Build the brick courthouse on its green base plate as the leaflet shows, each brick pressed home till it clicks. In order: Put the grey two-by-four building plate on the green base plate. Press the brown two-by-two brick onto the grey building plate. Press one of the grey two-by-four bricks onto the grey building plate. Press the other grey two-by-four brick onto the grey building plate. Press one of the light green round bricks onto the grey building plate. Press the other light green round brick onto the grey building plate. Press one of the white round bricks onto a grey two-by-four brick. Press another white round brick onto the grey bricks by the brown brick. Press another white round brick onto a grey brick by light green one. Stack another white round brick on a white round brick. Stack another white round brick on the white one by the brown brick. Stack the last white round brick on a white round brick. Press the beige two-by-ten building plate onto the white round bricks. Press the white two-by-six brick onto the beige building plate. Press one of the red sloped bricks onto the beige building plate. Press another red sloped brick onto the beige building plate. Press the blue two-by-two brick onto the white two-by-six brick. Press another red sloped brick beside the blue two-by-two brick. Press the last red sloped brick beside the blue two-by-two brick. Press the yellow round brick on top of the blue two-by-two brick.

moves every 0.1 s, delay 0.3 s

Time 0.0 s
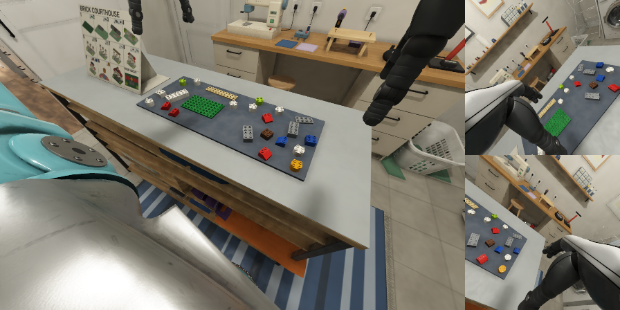C551 R542523292500600500565500576096t515488623i521606624m504606625e582485227 L465519349500600500435500424096t515512623i521394624m504394625e393510309 E540552

hold
R499497499 L500497499
R499489499e501499505 L499489498e498488496
R499480498e501495507 L498480498e497477494
R499475499e500489505 L499474499e497470492
R500475500e498487502 L500475500e498469493
R501479501e498487502 L501480502e498472495
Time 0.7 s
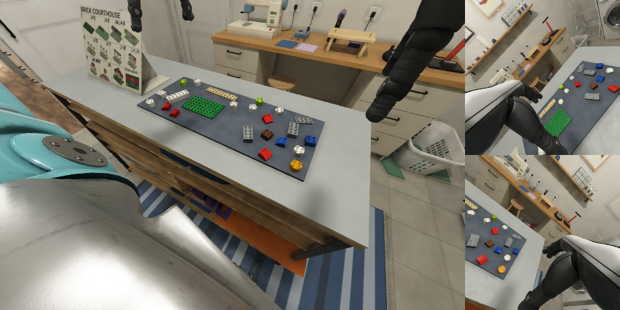C551 R542522293500600500565500576096t515488623i521606624m504606625e583487229 L465518350500600500435500424096t515512623i521394624m504394625e393510309 E540552

R501487502e500490502 L502487502e498479497
R501496502e501498503 L501495502
L501500501
hold
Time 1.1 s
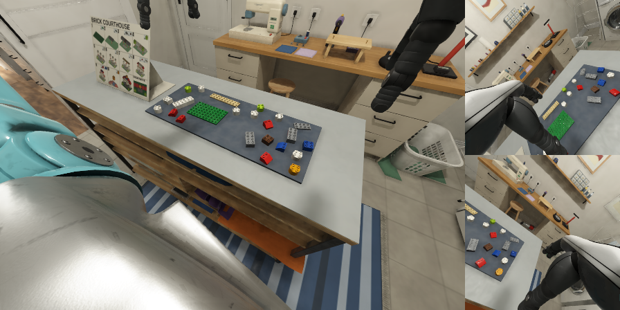C551 R545522296500600500565500576096t515488623i521606624m504606625e585492233 L468518353500600500435500424096t515512623i521394624m504394625e395508310 E540552

hold
hold
hold
R499501500500500501500
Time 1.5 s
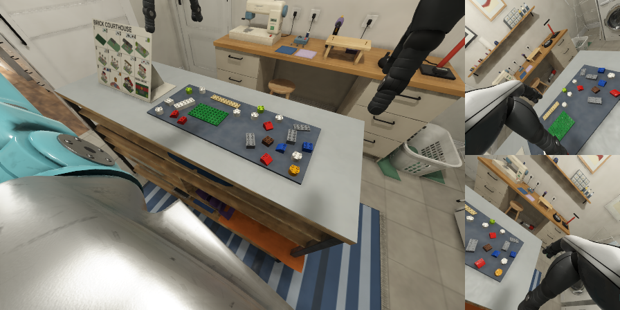C551 R546523297500600500565500576096t515488623i521606624m504606625e586493235 L469519354500600500435500424096t515512623i521394624m504394625e395506310 E540552

R496503500500500503500
R491506500499499508500
R485510500498498514500e505507502
R479513500497499519500e507509502
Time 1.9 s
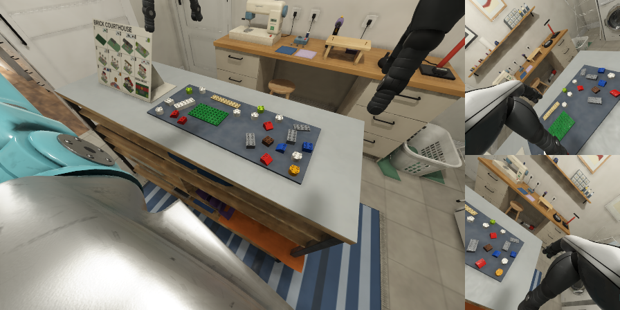C551 R546523297499600500565501576096t515488623i521606624m504606625e586493235 L469519354500600500435500424096t515512623i521394624m504394625e395506310 E540552

R472513498495499524500e508512503
R465511497494500530500e510517504
R460507495492501536500e513522504
R456500492490503541500e514525504
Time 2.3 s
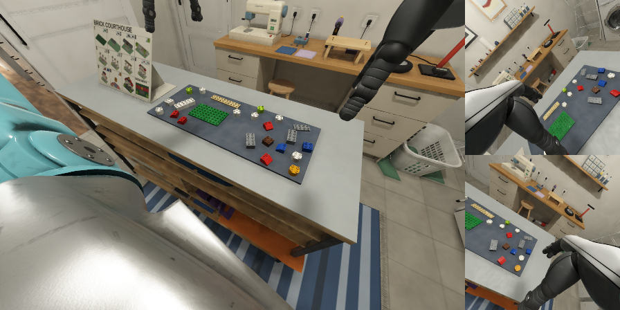C551 R537528297477597496562517577096t515488623i521606624m504606625e588496236 L469519354500600500435500424096t515512623i521394624m504394625e395507310 E540552

R454490490486505546500e514526503
R456479490482508550500e514531504
R463466493477511554500e515534502
R473454497472512557500e515536500
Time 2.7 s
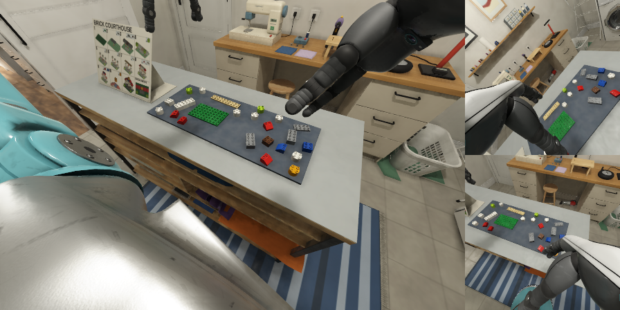C551 R518529294431571487544556571096t515488623i521606624m504606625e593504238 L469519354500600500435500424096t515512623i521394624m504394625e395506310 E540552

R488444504466514560500e514539499
R507440514460514562500e513544498
R528441524455514563500e512546495
R549450536450513563500e510547493
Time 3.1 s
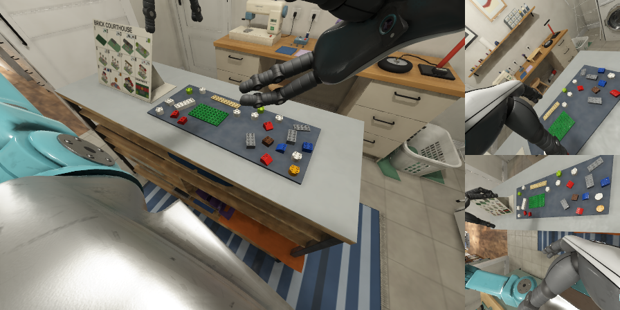C551 R503510291401496489492591540096t515488623i521606624m504606625e598517239 L469519354500600500435500424096t515512623i521394624m504394625e395506310 E540552

R567466546446510564500e508548491
R581489554443508565500e506548489
R587514557442506565500e503546488
R584535557442504564500
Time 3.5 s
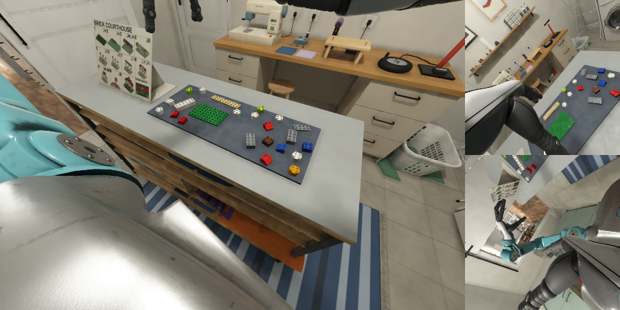C551 R518485305442427536421560493096t515488623i521606624m504606625e603535237 L469519354500600500435500424096t515512623i521394624m504394625e395507310 E540552

R575551553444502563500
R565566545447501562500
R556575533452505555500e495526493
R550579521458510543500e497520492
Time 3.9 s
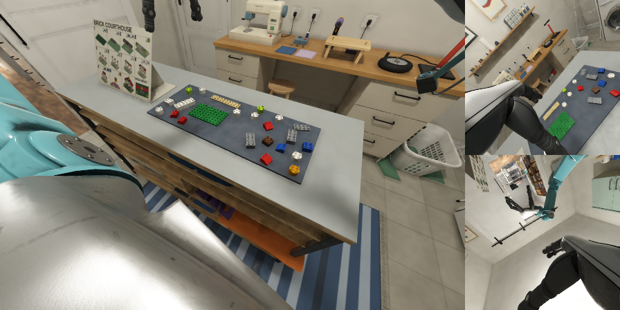C551 R555493330506462592408462490096t515488623i521606624m504606625e605552233 L469519354500600500435500424096t515512623i521394624m504394625e395506310 E540552

R543579509461513533500e499517491
R536581499463514529500
R529578489464513527500
R521574482466512525500
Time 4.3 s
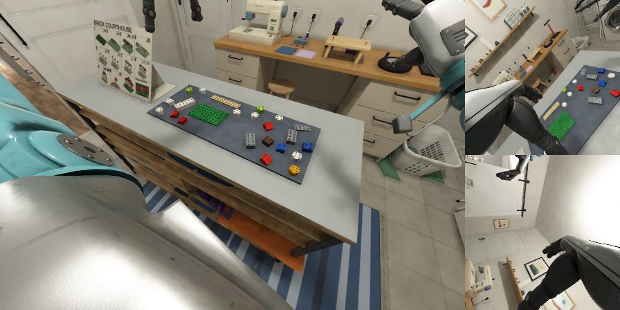C551 R578527343517535592457419539096t515488623i521606624m504606625e603563230 L469519354500600500435500424096t515512623i521394624m504394625e395506310 E540552

R514568476468511522500e498511492
R509562472470511520500e497512493
R505554470472510518500e498510494
R503547469474508515500e499507494
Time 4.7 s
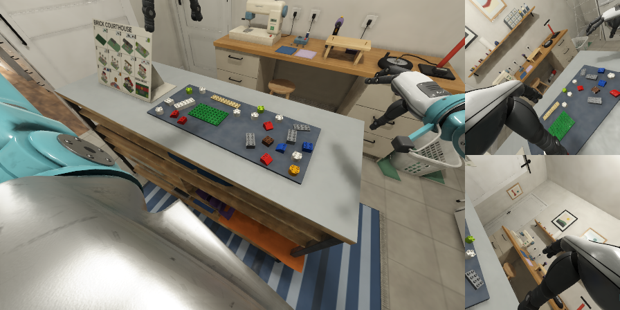C551 R588557337510576564492436577096t515488623i521606624m504606625e603568226 L469519354500600500435500424096t515512623i521394624m504394625e395506310 E540552

R501539470477507512500e499506495
R505528472481504504500e500503495
R511519476485500496500e502500496
R514510480488498492500e503497497
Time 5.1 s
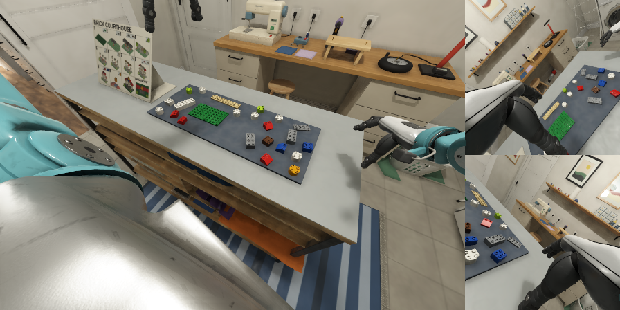C551 R590582324493596528517473595096t515488623i521606624m504606625e602573222 L469519354500600500435500424096t515512623i521394624m504394625e395506310 E540552

R513506484491498492500e503497498
R509503489494499494500e502498499
R505502494497499497500
hold
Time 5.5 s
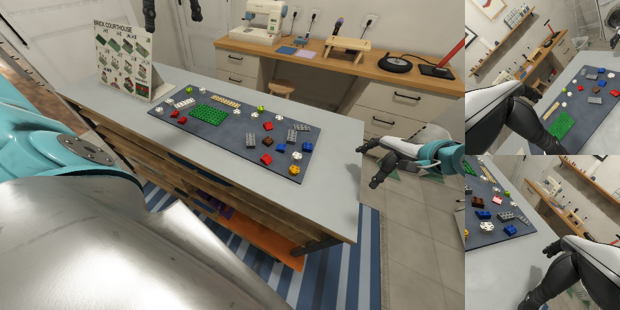C551 R595592311496600504519497598096t515488623i521606624m504606625e602574220 L469519354500600500435500424096t515512623i521394624m504394625e395507310 E540552

hold
hold
B500504501
B501513504
B502524507
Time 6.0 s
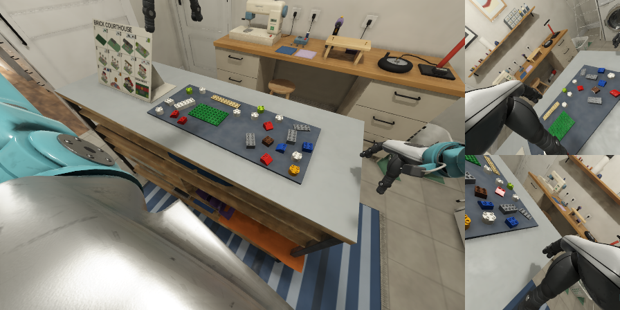C551 R597592309500600500518500598096t515488623i521606624m504606625e603573220 L469519354500600500435500424096t515512623i521394624m504394625e395506310 E540552

R498500502499500499500 B502536510
B502546513
B503554515
B504559517
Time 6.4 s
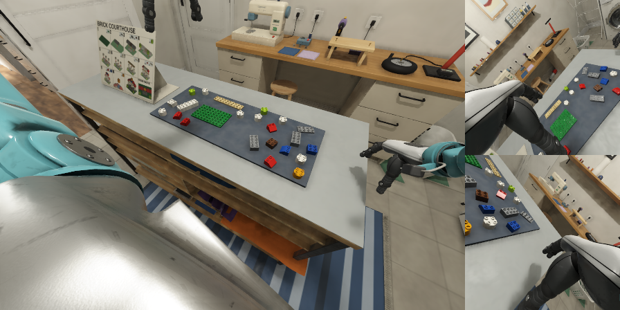C551 R597592309499600501518499598096t515488623i521606624m504606625e601573222 L469519354500600500435500424096t515512623i521394624m504394625e393506311 E540552

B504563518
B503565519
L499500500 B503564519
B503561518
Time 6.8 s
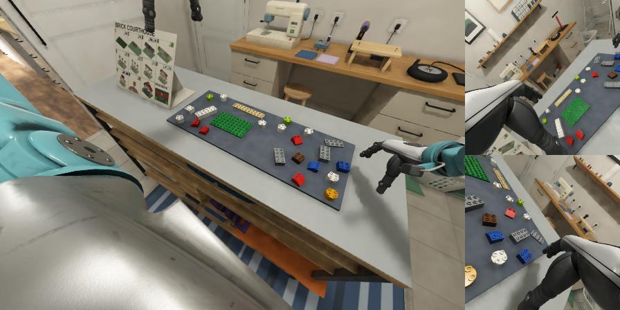C551 R597592309500600500518500598096t515488623i521606624m504606625e603573220 L469519354500600500435500424096t515512623i521394624m504394625e395506310 E540552

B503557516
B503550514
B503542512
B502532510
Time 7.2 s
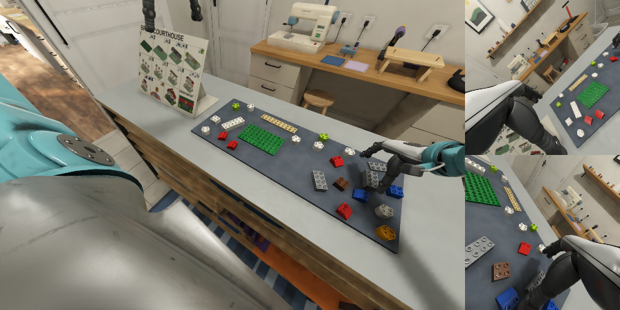C551 R597592309500600500518500598096t515488623i521606624m504606625e603573220 L469519354500600500435500424096t515512623i521394624m504394625e396507310 E540552

B501521506
B500509503
hold
hold
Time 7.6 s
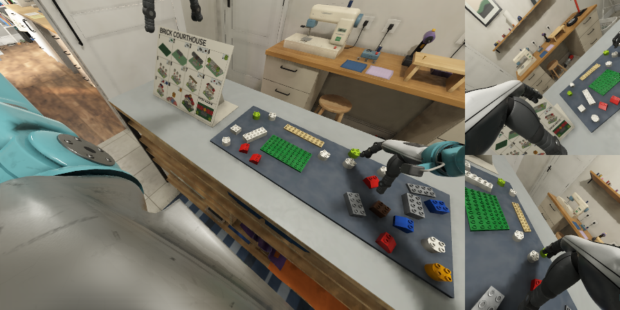C551 R597592309500600500518500598096t515488623i521606624m504606625e602573221 L469519354500600500435500424096t515512623i521394624m504394625e394507310 E540552

hold
hold
hold
hold
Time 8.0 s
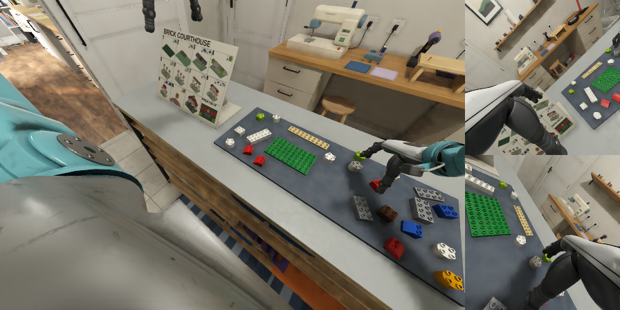C551 R597592309500600500518500598096t515488623i521606624m504606625e603573220 L469519354500600500435500424096t515512623i521394624m504394625e395507310 E540552

hold
E487499
E460496
E425492
E395489
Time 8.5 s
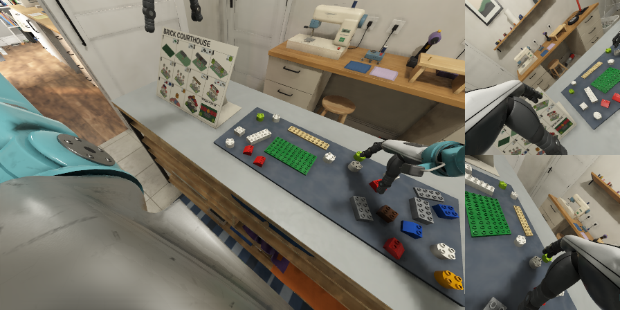C551 R597592309500600500518500598096t515488623i521606624m504606625e603573220 L469519354500600500435500424096t515512623i521394624m504394625e395506310 E540552

E377488
E375488
E389489
E419492
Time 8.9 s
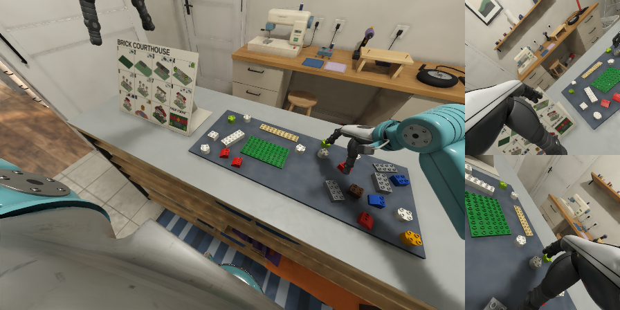C550 R573593331500600500492500600096t515488623i521606624m504606625e603574247 L438520342500600500457500410096t515512623i521394624m504394625e379507280 E525550

hold
hold
hold
hold
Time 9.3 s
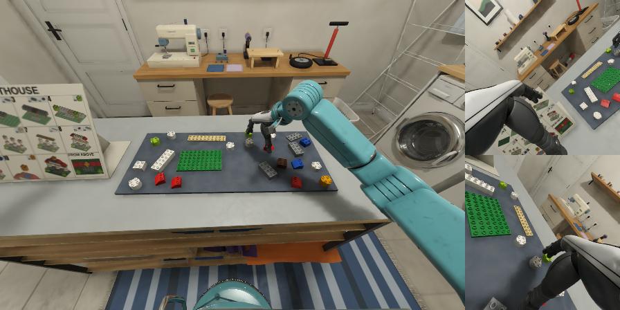C547 R522593354500600500449500586096t515488623i521606624m504606625e585575291 L396521304500600500501500400096t515512623i521394624m504394625e369508222 E499548

hold
hold
hold
hold
Ri501500500
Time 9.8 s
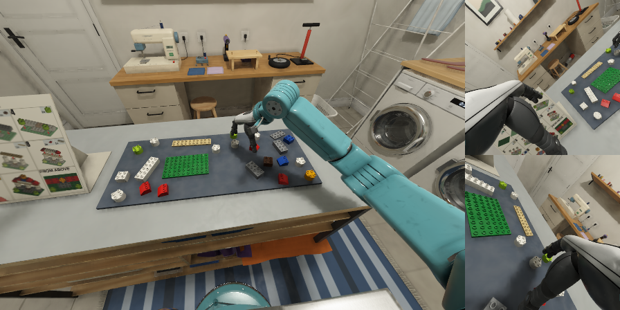C547 R508594355500600500440500580096t515488623i522606624m504606625e578575300 L389521292500600500512500401096t515512623i521394624m504394625e371508208 E493547

Rm501500500
Ri502500500m502500500
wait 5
R516501506t500504501i501493501m500495500
R533502512t500509501i501487501m500490500
R546502517t500511501i500486501m500488500
R550502520t500513500i500488500m500488500
R552503521t500512500i500489500m500488500
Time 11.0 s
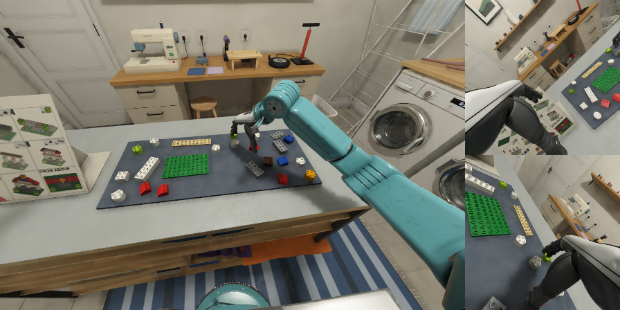C547 R510594356500600500440500580096t515489623i523604625m506605625e580575299 L389521292500600500512500401096t515512623i521394624m504394625e371508208 E493547

R553504520t500512500i500489500m500488500
R553505520t500513500i500489500m500488500
R550505520t500512500i500489500m500488500
R542506516t500510500i500495500m500490500
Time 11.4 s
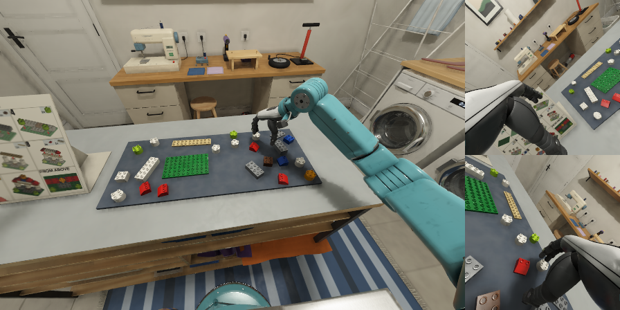C547 R531595364500600500440500580069t515504624i524587626m506590625e590573295 L389521292500600500512500401096t515512623i521394624m504394625e371508208 E493547

R533506513t500502500i500496500m501495500
R522507508t500502500m501497500
R514507506i500497500
R507505502t501512498i499493499m500493499
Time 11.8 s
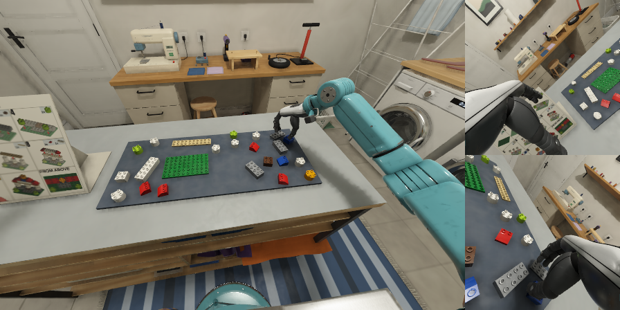C547 R549597371500600500440500580044t515517624i524575626m506577625e597570293 L389521292500600500512500401096t515512623i521394624m504394625e371508208 E493547

Rt500502500i500499500m500499500
R500500500i500502500
hold
Rm500502500
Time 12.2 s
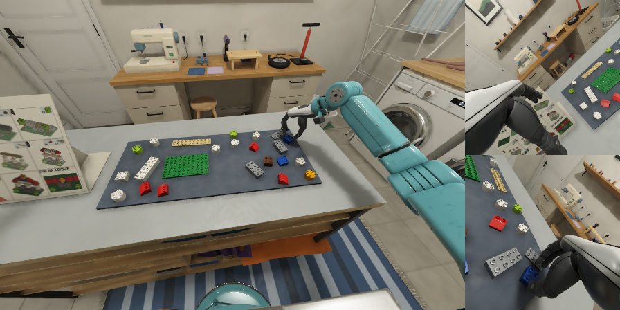C547 R558600374500600500440500580037t515520624i524572626m507573625e598570292 L389521292500600500512500401096t515512623i521394624m504394625e371508208 E493547

R499503500
R499509500500499500500
R500514500
R500517500
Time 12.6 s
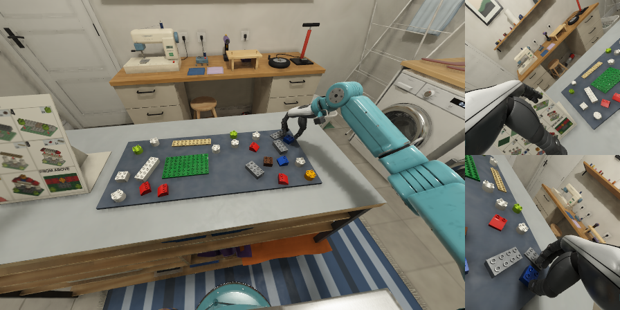C547 R558600374500600500440500580035t515522624i524572625m507572625e598570292 L389521292500600500512500401096t515512623i521394624m504394625e371508208 E493547

R500515500t500505500i500495500m500495500
R500509500
R501503499t500505500i500495500m500495500
R502500497t499500500i500499500
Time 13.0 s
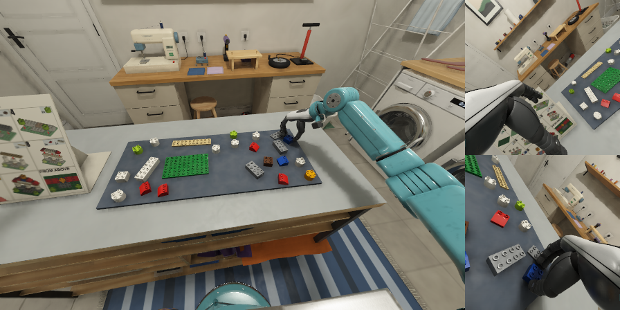C547 R558605374500600500439500579036t515521624i524572625m507573625e598572291 L389521292500600500512500401096t515512623i521394624m504394625e371508208 E493547

R504499495t500505499i500497499m499498499
R505500494t501512497i499494498m499495498
R505500493t502517496i499492498m499493498
R505501493
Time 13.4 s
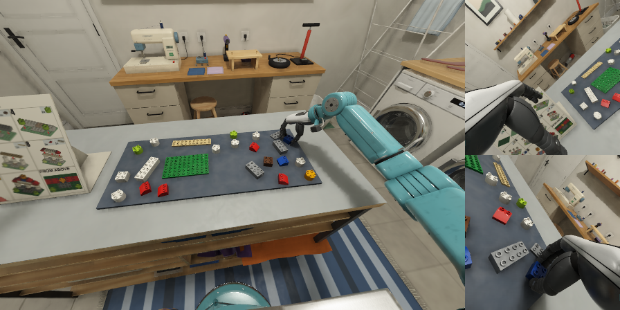C547 R558607374500600500439500579029t515524625i524569626m507569626e598573290 L389521292500600500512500401096t515512623i521394624m504394625e371508208 E493547

R505501494i499492498m500493498
Rt501515496
R501501499
hold
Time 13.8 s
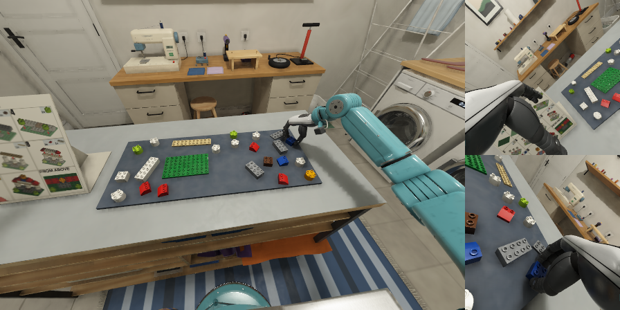C547 R560607371500600500439500579027t515526624i524568625m506568625e601573288 L389521292500600500512500401096t515512623i521394624m504394625e371508208 E493547

hold
Rt501507498i500496499m500496499
Rt500499500i500499500m500499500
Ri500501500m500501500
Rt500499500i500502500m500502500
Rt500498500i500502500m500502500
R500501500t500497500i500503500m500503500
Rt500494500i500506500m500506500
Ri500504500m500505500
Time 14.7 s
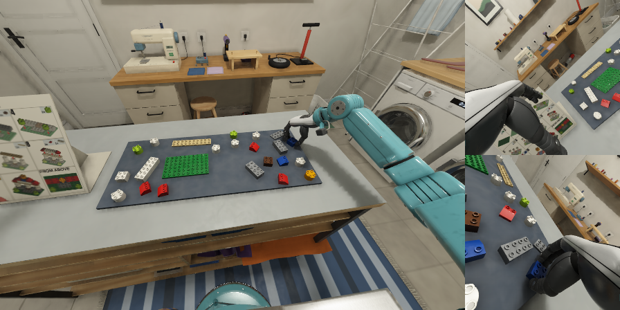C547 R561607370500600500439500579030t515524624i524570625m506570625e602573287 L389521292500600500512500401096t515512623i521394624m504394625e371508208 E493547

Rm500503500
hold
hold
R500499500
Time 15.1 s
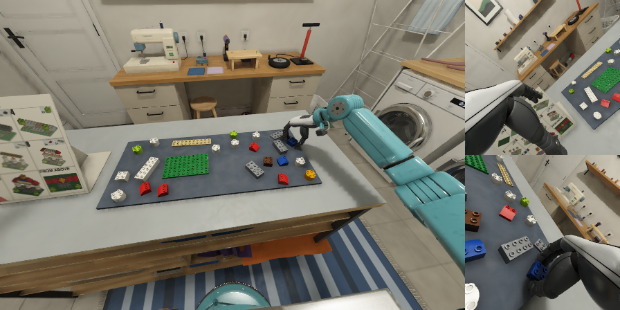C547 R561607370500600500439500579041t515519624i524575625m506576626e602574287 L389521292500600500512500401096t515512623i521394624m504394625e371508208 E493547

R500496500
R500491500
R500485500
R500481500
R501484500
R501491500
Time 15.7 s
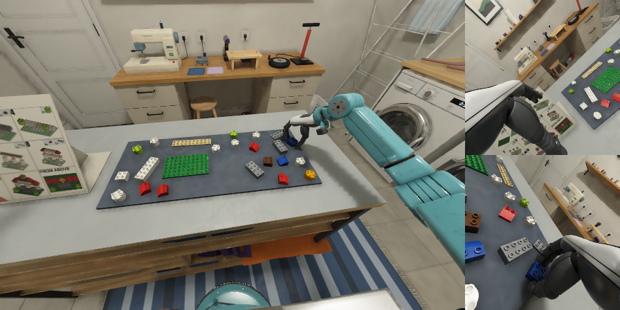C547 R561606370500600500439500579042t515518624i524575625m506576626e602573288 L389521292500600500512500401096t515512623i521394624m504394625e371508208 E493547

R500498500
hold
hold
hold
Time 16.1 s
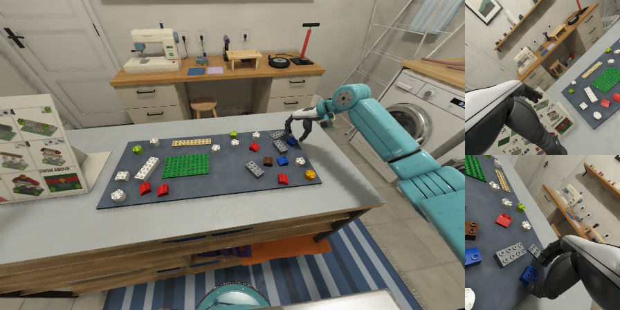C547 R561599370500600500439500579042t515518624i524575625m506576626e602571289 L389521292500600500512500401096t515512623i521394624m504394625e371508208 E493547

hold
Rt500497501i499505501m500495498
R500500500t500487502i497515502m499482487
Rt500477500i495524500m499470468
Rt500475498i494523498m500475458
Rt500481497i494516496m501487464
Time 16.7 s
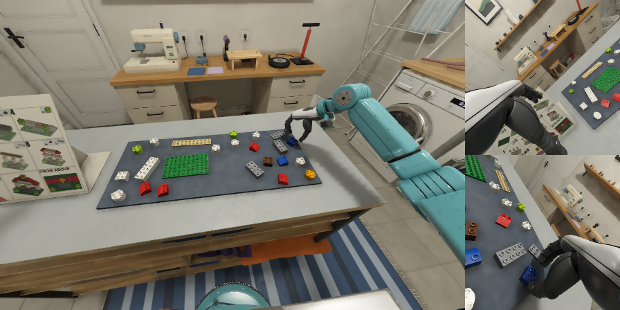C547 R561600370500600500439500579044t515517625i523578626m506573624e602571289 L389521292500600500512500401096t515512623i521394624m504394625e371508208 E493547

Rm501497484
Ri498503499m500499494
Rm500500497
hold
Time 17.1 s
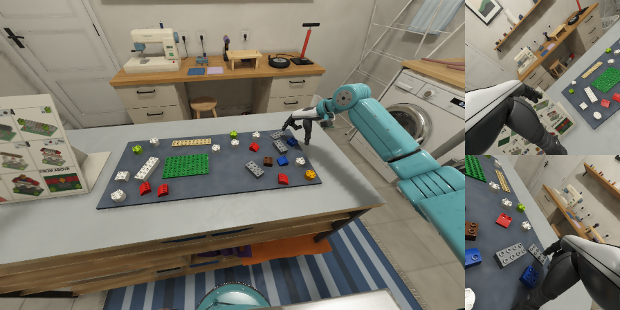C547 R561600370500600500439500579069t515490624i516604624m506544579e602571289 L389521292500600500512500401096t515512623i521394624m504394625e371508208 E493547

R499500502t500503501i500497501m500500498
R492502509500501501500t500508502i500492502
R484503518500503501500t500511501i500489501
R479505523500504500500t500512501i500487500
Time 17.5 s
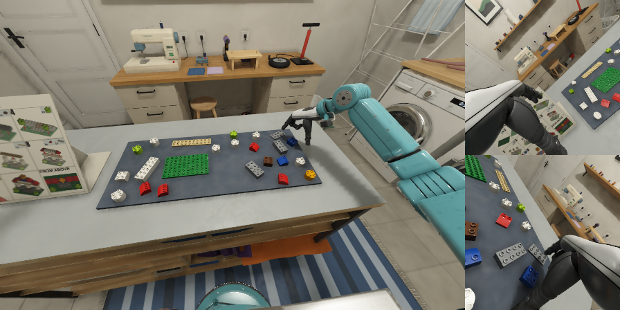C547 R561600370500600500439500579072t515488623i515606624m506544575e602571289 L389521292500600500512500401096t515512623i521394624m504394625e371508208 E493547

R479506524501504499500t500509498i500488494
R482507520501503500500t500509493i500487486
R487507516501502500500t500511486i500488483
R492508510t501511484i501490488
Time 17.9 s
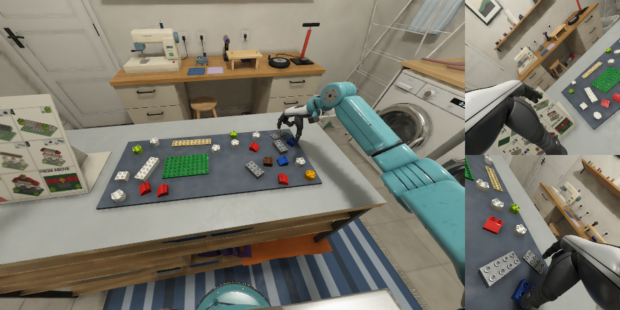C547 R554601378500600500443500582052t515500625i515591625m506543575e595570294 L389521292500600500512500401096t515512623i521394624m504394625e371508208 E493547

R495508505500501500500t501510488i501490495
R498506502t501512494i501490499
Rt501510498i501495500
R500500500t501510499i500495500
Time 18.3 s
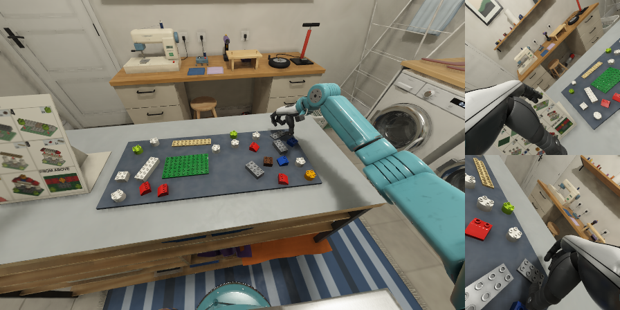C547 R549604384500600500445500583030t516514610i516575608m506543575e588570298 L389521292500600500512500401096t515512623i521394624m504394625e371508208 E493547

Rt500498500i500499500
Rt500498499i501496498m500500498
Rt500498500i500498500m500501500
Rt500503500
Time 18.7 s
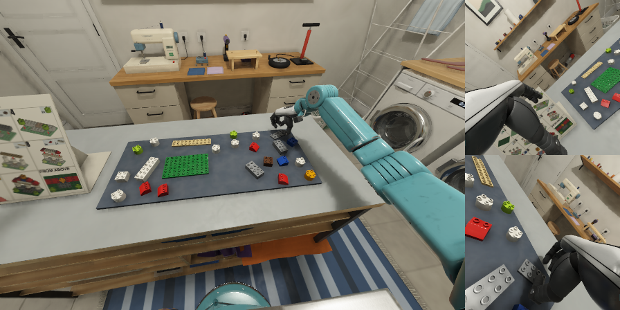C547 R549605384499600500445500584014t517526606i517567608m506543575e587570299 L389521292500600500512500401096t515512623i521394624m504394625e371508208 E493547

Rt501504500m500500501
Rt501505500
R500504500t500502499i500497499
R500512500501500500500t500504499i501494498m500500497
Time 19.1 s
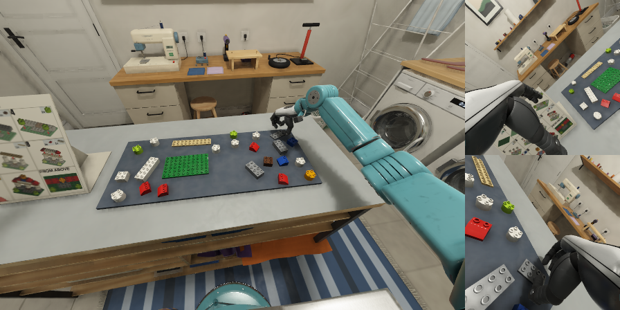C547 R549605384499600500445500584015t517524606i517565607m506544574e587570299 L389521292500600500512500401096t515512623i521394624m504394625e371508208 E493547

R500514500t500499500i500499500m500501500
R500508500t500500501i500502501m500500501
Rt500500501
hold
